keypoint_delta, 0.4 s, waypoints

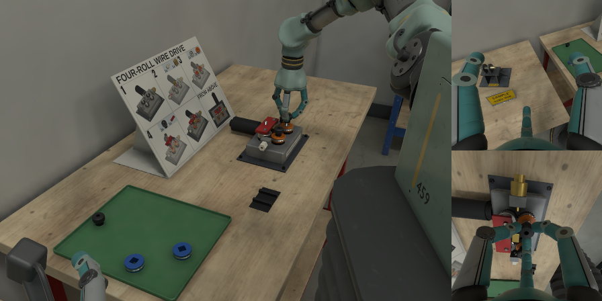R 185 523 1077, 0 100 1, 64 0 -77, 20, tips 0 -18 145, 15 9 145, -16 9 145. L -175 319 209, -67 47 58, 46 -35 82, 142, tips 0 82 147, 71 -41 147, -71 -41 147. Base. Camera 624, 0 51 86, 100 0 0

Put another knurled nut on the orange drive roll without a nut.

R500510499509500489490500512t500523487i472483479m528485481 L500500500500500500500500500 B500500500
